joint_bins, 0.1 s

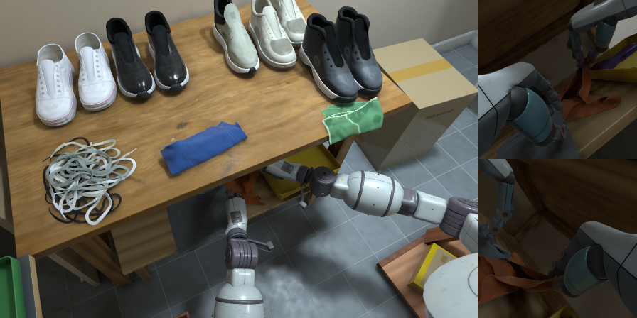R joints 81 37 -58 96 -33 -10 68, 907 -20 457, 69 33 -64, 42 55 73, 0, tips 18 45 154, 31 59 154, 5 62 154. L joints 50 23 -21 113 3 -38 21, 810 118 412, 53 -14 -83, -80 22 -55, 26, tips 21 -35 153, 30 -81 154, 6 -81 155. Torso joints 89. Base. Camera 342 345 1495, 50 -25 -83, -43 -90 1

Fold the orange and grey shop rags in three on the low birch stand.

128 128 128 128 128 128 128 1 128 128 128 128 128 128 128 128 128 127 123 127 127 124 129 128 56 128 128 128 128 128 128 128 128 128 128 128 128 128
